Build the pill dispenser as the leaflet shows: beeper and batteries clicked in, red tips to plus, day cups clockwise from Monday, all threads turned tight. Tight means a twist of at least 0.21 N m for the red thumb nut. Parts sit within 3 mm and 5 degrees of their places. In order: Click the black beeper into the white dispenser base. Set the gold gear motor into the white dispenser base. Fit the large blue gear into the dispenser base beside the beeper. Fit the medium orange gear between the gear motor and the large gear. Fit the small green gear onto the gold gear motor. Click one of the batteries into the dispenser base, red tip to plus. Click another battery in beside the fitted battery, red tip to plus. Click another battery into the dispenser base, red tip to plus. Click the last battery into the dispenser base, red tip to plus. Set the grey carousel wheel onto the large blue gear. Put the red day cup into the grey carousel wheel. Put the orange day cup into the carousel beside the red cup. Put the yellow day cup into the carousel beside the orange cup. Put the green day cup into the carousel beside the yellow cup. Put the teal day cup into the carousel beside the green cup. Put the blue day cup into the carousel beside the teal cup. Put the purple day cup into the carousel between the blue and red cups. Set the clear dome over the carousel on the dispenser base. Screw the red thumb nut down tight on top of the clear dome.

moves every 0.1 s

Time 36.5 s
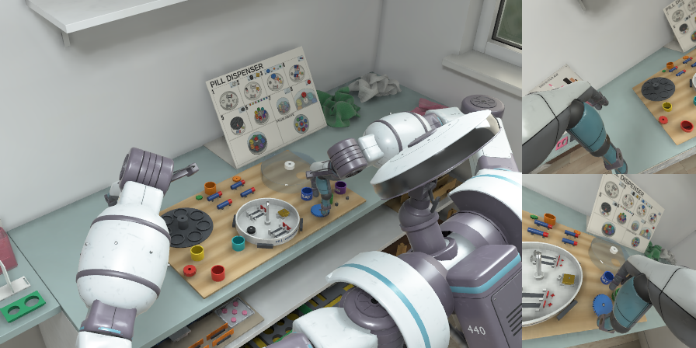C537 R545772588501600500479501598040t521516653i521599655m509554593e656718610 L435715494500600500565500424119t522514652i530370654m506370654e444708368

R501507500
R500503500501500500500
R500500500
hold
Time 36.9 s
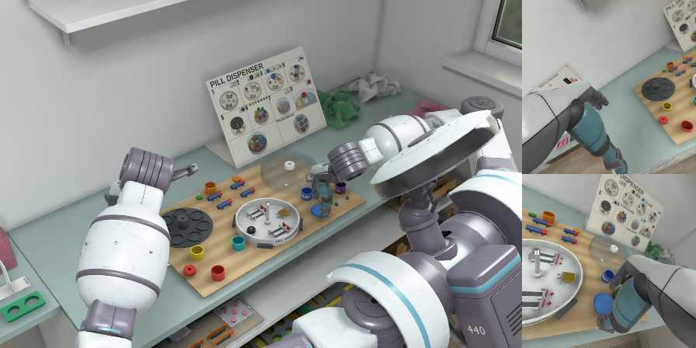C537 R545774588501600500479500598040t521516653i521599654m509554593e656719610 L435715494500600500565500424119t522514652i530370654m506370654e444708368

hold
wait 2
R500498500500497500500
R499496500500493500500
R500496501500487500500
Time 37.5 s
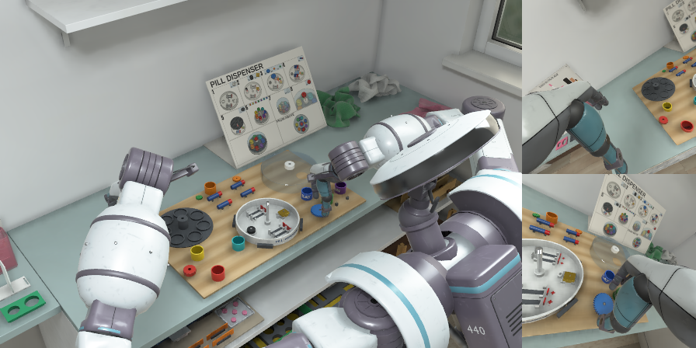C537 R545773588501600500475500597040t521516653i521599655m509554593e657718609 L435715494500600500565500424119t522514652i530370654m506370654e444708368

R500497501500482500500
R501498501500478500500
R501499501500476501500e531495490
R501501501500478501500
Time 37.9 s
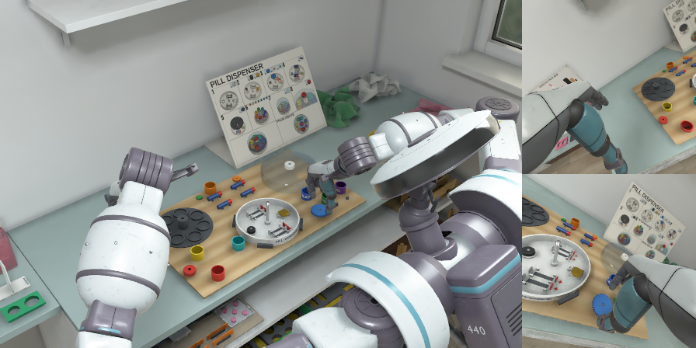C537 R545773589502600501449500586040t521516653i521599655m509554593e667717607 L435715494500600501565500424119t522514652i530370654m506370654e444708368

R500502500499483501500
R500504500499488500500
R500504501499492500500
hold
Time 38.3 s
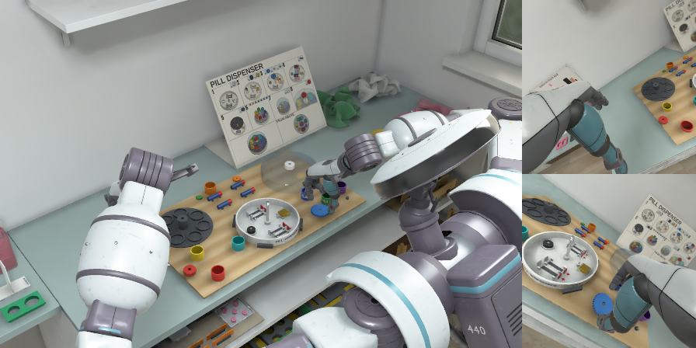C537 R545774589502600500434501575040t521516653i521599655m509554593e673717605 L435715494500600500565500424119t522514652i530370654m506370654e445708368

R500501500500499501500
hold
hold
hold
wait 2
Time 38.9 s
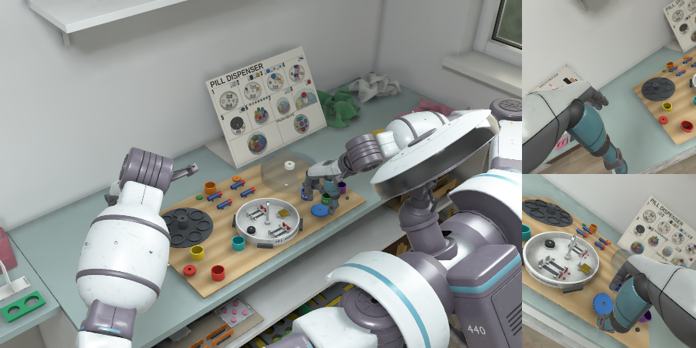C537 R545774589501600500433500574040t521516653i521599655m509554593e674717604 L435715494500600500565500424119t522514652i530370654m506370654e445708368

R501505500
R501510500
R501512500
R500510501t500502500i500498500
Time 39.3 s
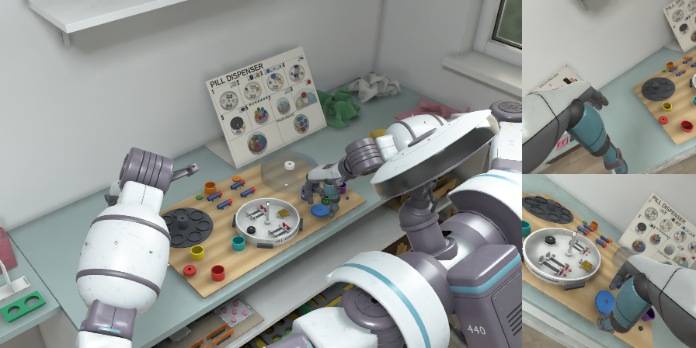C537 R546778589501600500433501574040t521516653i521599655m509554593e674719604 L435715494500600500565500424119t522514652i530370654m506370654e445708368

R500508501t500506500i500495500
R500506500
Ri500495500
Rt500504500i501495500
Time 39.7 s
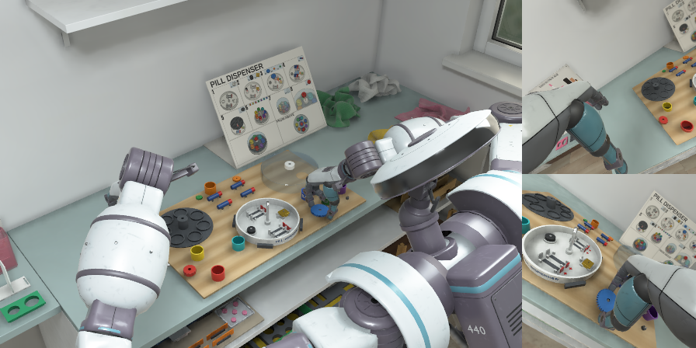C537 R546780589501600500433501574032t521522653i521594655m509554592e674720604 L435715494500600500565500424119t522514652i530370654m506370654e445708368

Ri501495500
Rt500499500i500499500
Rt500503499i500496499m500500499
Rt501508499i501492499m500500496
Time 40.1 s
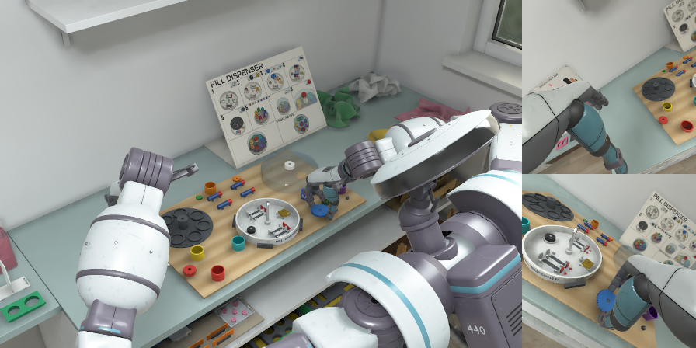C537 R546780589501600500433500574030t521522653i522592654m509554592e674720604 L435715494500600500565500424119t522514652i530370654m506370654e445708368

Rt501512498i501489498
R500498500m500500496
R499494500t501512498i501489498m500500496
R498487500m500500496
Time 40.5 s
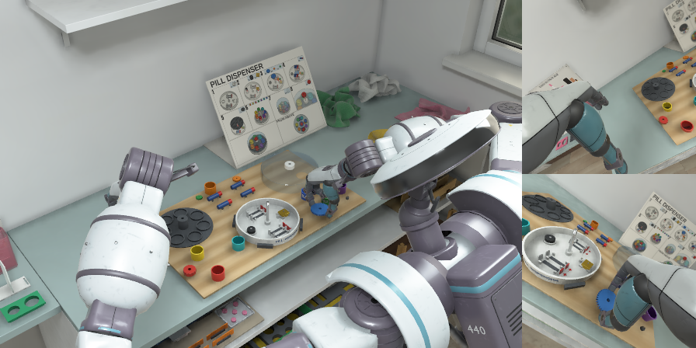C537 R545778589501600500433500574029t522524653i522591654m509555586e674719604 L435715494500600500565500424119t522514652i530370654m506370654e444708368

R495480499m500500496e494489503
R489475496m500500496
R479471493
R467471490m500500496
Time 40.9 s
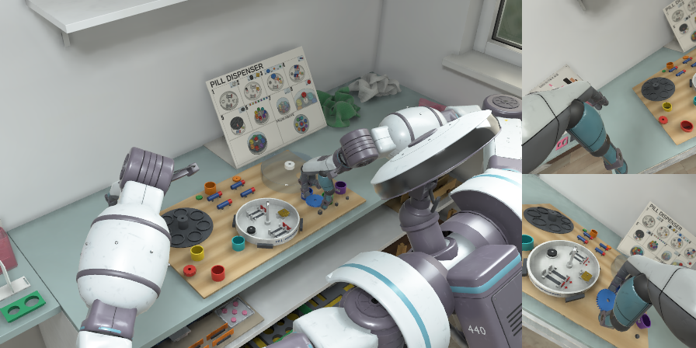C537 R540768587501600500433500574028t522524653i522591654m509555582e669715606 L435715494500600500565500424119t522514652i530370654m506370654e444708368

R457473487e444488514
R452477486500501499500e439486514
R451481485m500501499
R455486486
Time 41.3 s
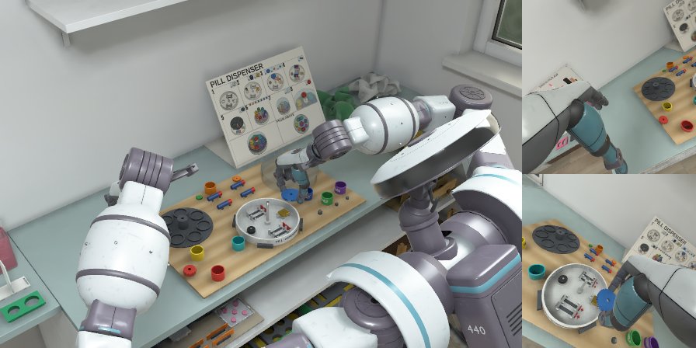C537 R521759581502600500434501575029t522524653i522591654m509555579e646711611 L435715494500600500565500424119t522514652i530370654m506370654e444708368

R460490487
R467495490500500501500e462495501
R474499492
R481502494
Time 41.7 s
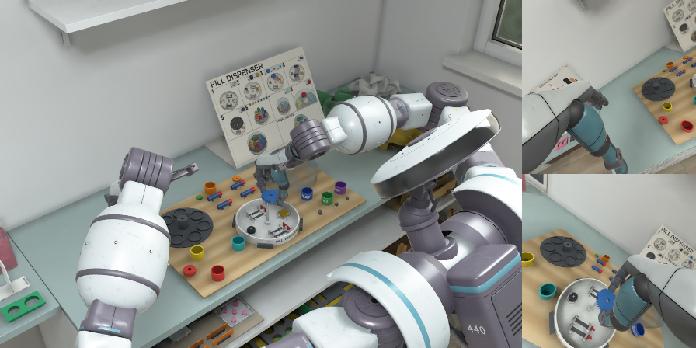C537 R508757578501600500434501575029t522524653i522591654m509556579e629709612 L435715494500600500565500424119t522514652i530370654m506370654e445708368

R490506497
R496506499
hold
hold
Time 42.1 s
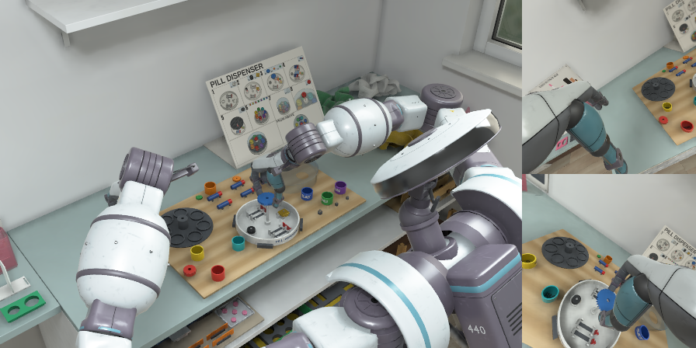C537 R506759577501600500434501575029t522524653i522591654m509556579e626710612 L435715494500600500565500424119t522514652i530370654m506370654e445708368

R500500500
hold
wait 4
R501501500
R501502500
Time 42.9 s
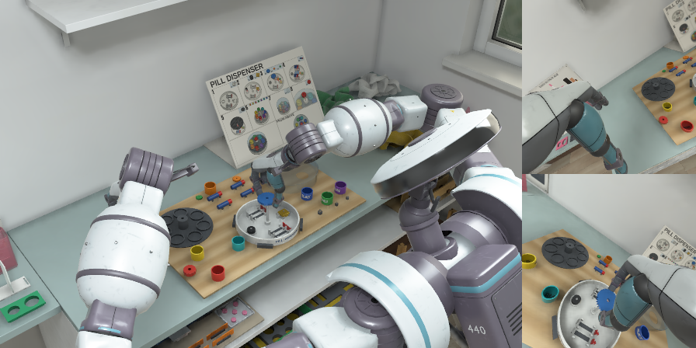C537 R506759577501600500434500575029t522524653i522591654m509556579e626710612 L435715494500600500565500424119t522514652i530370654m506370654e445708368

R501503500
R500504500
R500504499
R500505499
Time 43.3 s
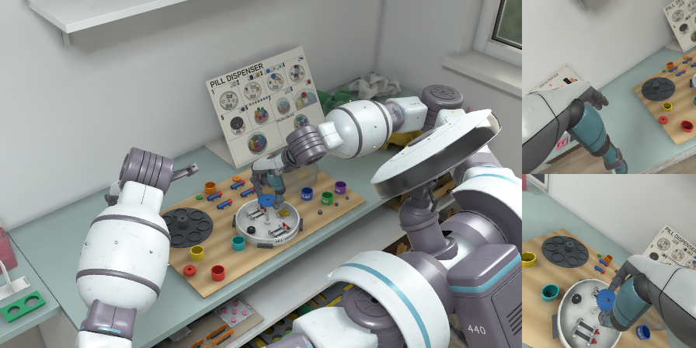C537 R507760577501600500434500575029t522524653i522591654m509556579e626711612 L435715494500600500565500424119t522514652i530370654m506370654e445708368

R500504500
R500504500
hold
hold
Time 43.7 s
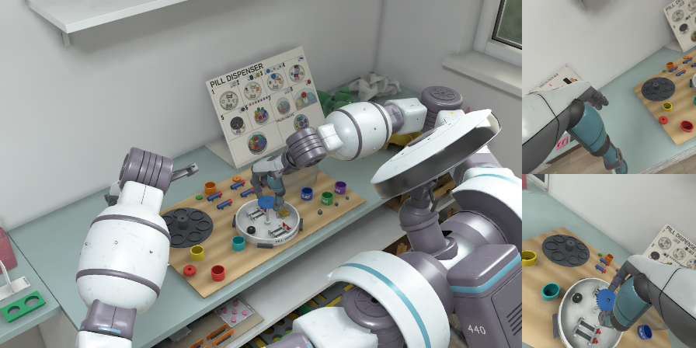C537 R507762577501600500434501575029t522524653i522591654m509556579e626712612 L435715494500600500565500424119t522514652i530370654m506370654e445708368

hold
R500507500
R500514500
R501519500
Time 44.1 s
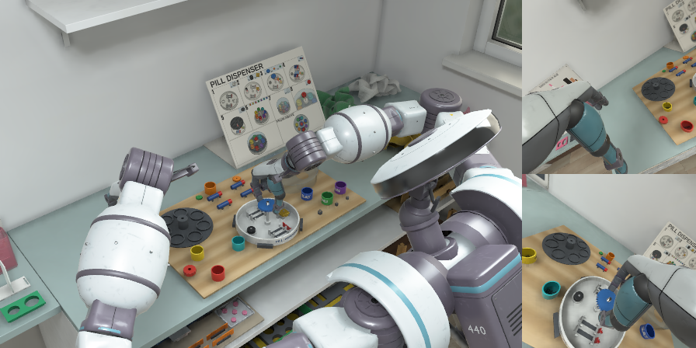C537 R507765577501600500434500575029t522524653i522591654m509556579e626714612 L435715494500600500565500424119t522514652i530370654m506370654e445708368

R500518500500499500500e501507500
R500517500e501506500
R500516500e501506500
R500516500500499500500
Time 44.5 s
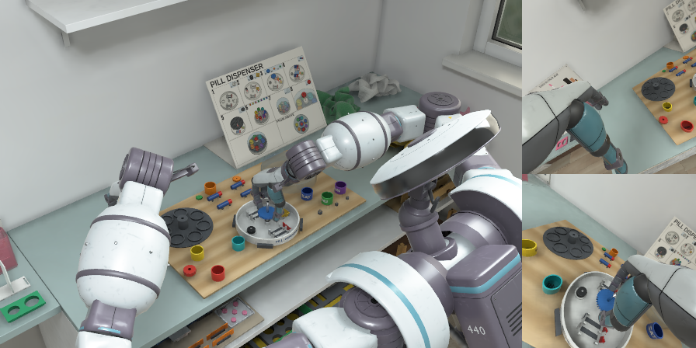C537 R507772577501600500433501574029t522524653i522591654m509556579e626717612 L435715494500600500565500424119t522514652i530370654m506370654e444708368

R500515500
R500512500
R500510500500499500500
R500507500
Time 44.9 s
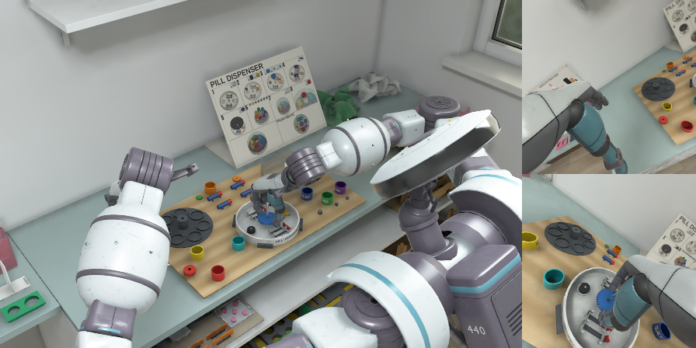C537 R507777577501600500432501573029t522524653i522591654m509556579e627720612 L435715494500600500565500424119t522514652i530370654m506370654e444708368

R500504500t500508499i501491499
Rt500503500i500497500
Rt500499500i500501500
hold
Rt500499500i500501500
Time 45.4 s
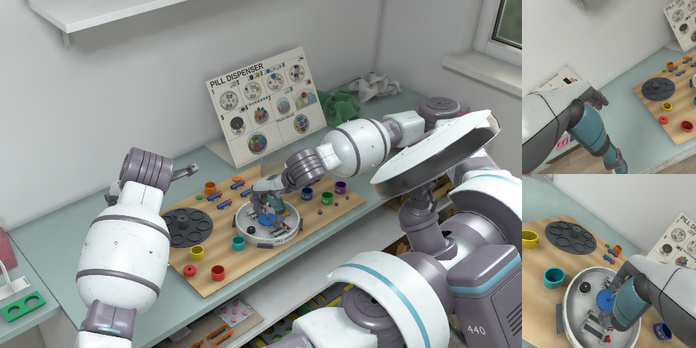C537 R507778577501600501432501573032t521522653i522593654m509556579e627720612 L435715494500600500565500424119t522514652i530370654m506370654e444708368

hold
Rt500497500i500503500
Rt500496500i500503500
Rt500497500
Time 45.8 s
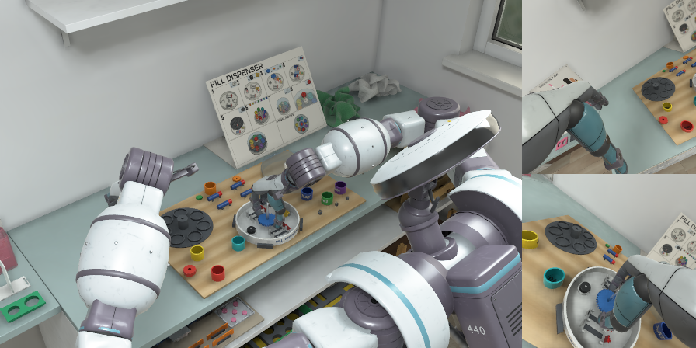C537 R507778577501600500432501573035t521520653i522595654m509556579e627720612 L435715494500600500565500424119t522514652i530370654m506370654e444708368

hold
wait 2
R500496500
R499490500
R499483500
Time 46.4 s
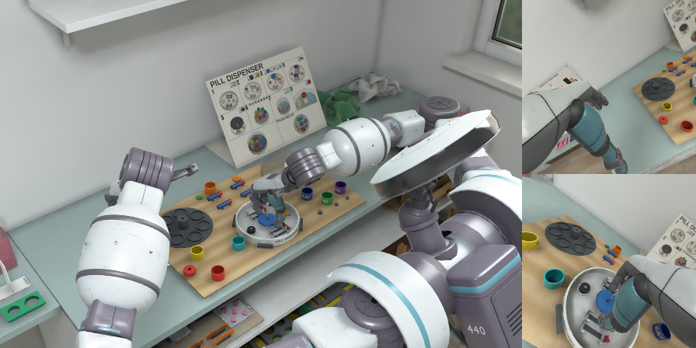C537 R507776577501600500432501573037t521519653i522596654m509556579e627720612 L435715494500600500565500424119t522514652i530370654m506370654e444708368

R499479500e500487501
R500480500e501487501
R500485500m500499506e499490500
R500493500i500501500m500500507
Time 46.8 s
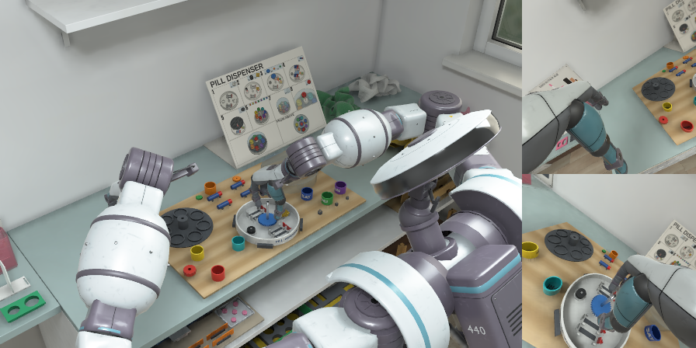C537 R506769577501600501432500573037t521519653i522596654m509555580e627715612 L435715494500600500565500424119t522514652i530370654m506370654e444708368

R500498500m500500507
Ri500501500m500500507
R500500500m500499506
Rm500499505
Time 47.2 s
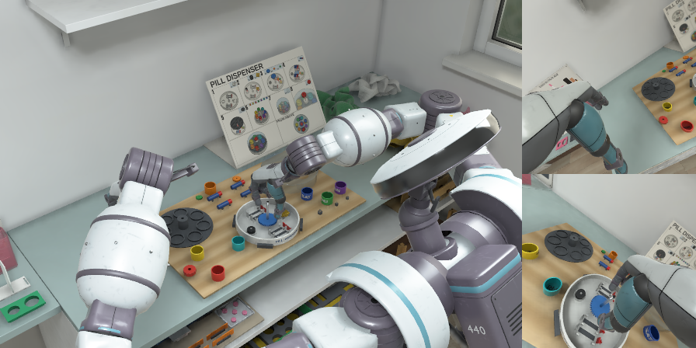C537 R506768577501600500432501573037t521518653i522597654m509555590e627715612 L435715494500600500565500424119t522514652i530370654m506370654e445708368

Rt500499500i500502500
Rt500492501i500510501
Rt500481501i500518501
Rt500473500i500527499
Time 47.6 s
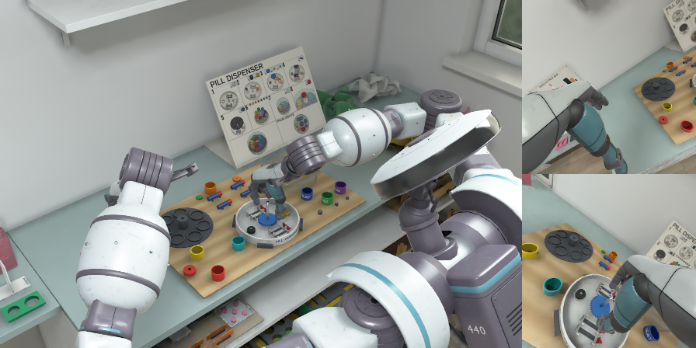C537 R506768577501600500432501573050t521510654i521607656m509554592e627715612 L435715494500600500565500424119t522514652i530370654m506370654e445708368

Rt500479498i500519498
Rt500486497i500513497
hold
Rt500496499
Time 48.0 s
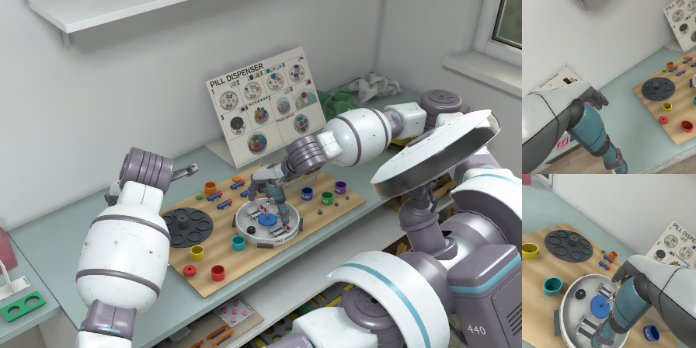C537 R506768577501600500432501573082t521488652i521627654m509554592e627715612 L435715494500600500565500424119t522514652i530370654m506370654e445708368

hold
hold
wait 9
R500496500t500508502i500497501
R499491500t500512502i500494502
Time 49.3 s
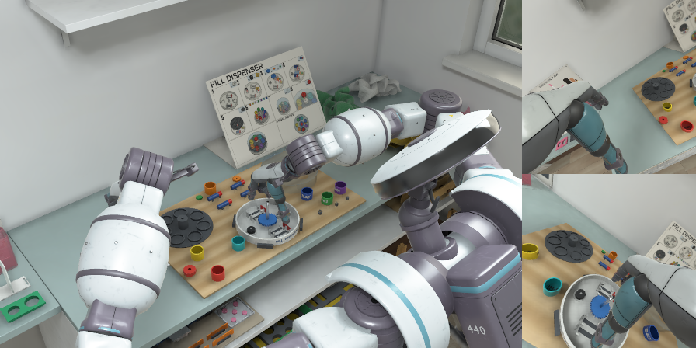C537 R506767577501600500432501573080t521490653i521626654m509554592e627715612 L435715494500600500565500424119t522514652i530370654m506370654e445708368

R498486502500499500500t500514501i500491501
R497483505500498500500t500512500i500490500
R496484511500495500500t500510500i500490500
R493488516500491500500t500510500i500491500
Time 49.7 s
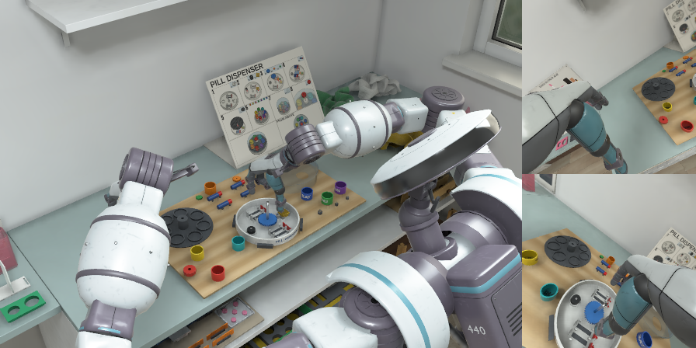C537 R505761580501600501428501570058t521505653i521613655m509554592e627712612 L435715494500600501565500424119t522514652i530370654m506370654e445708368

R491493522500488500500t500509498i500490500e511495500
R488495527500486500500t501510492i500490495
R487498531500483500500t502511484i501490490
R485501534499481501500t502510482i502491485
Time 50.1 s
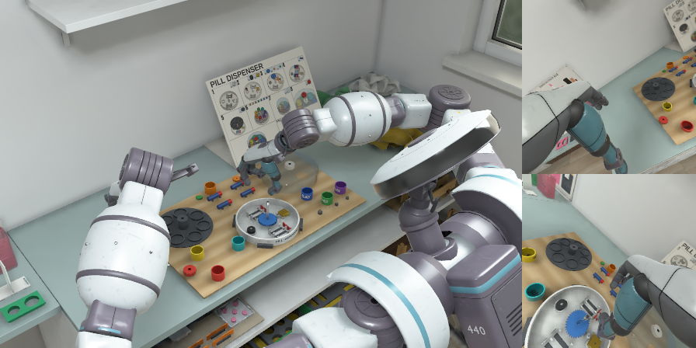C537 R500759591502600501415502553036t523520642i522599647m509554592e631711612 L435715494500600501565500424119t522514652i530370654m506370654e444708368

R485504535499481501500t502507487i503491485
R484506536500481501500t500507494i502491490e503505500
R484508536500481501500t500506499i502491496e499504500
R484510536500481501500t500503500i501497499e495506500
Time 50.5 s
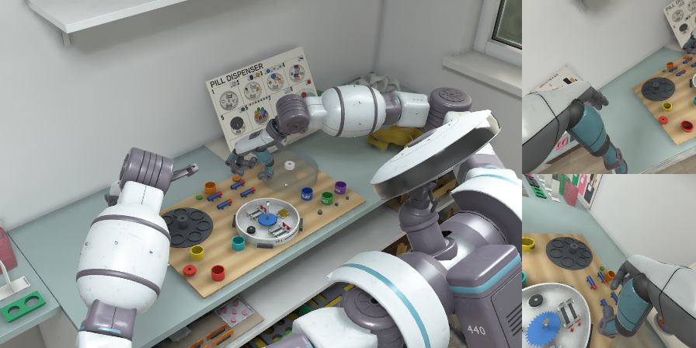C537 R494762605502600500404502529022t524528633i525587635m509554592e632713612 L435715494500600500565500424119t522514652i530370654m506370654e444708368

R485512535500481501500t501500500i500496500
R485513535500481501500t500499500i500498500
R485514534500481501500t500502500
R486515532500482501500t500501500
